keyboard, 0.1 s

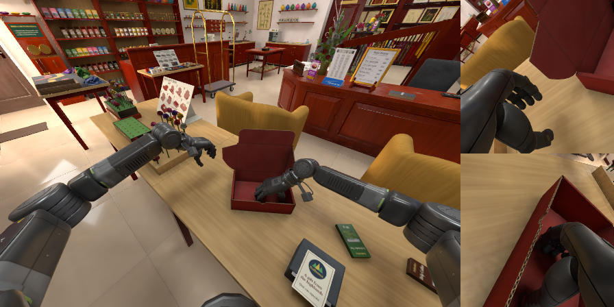R 168 581 372, 4 100 0, -99 4 9, 70, tips 15 4 124, 21 89 125, 4 89 125, -13 90 121, -28 90 109. L -102 445 493, 9 99 10, -68 14 -72, 47, tips 15 -16 124, 21 -77 126, 4 -78 125, -13 -78 122, -28 -80 109. Base. Head 2 38. Camera 1400, 0 64 77, 100 0 0

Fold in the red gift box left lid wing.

R> middle 0 1 -1
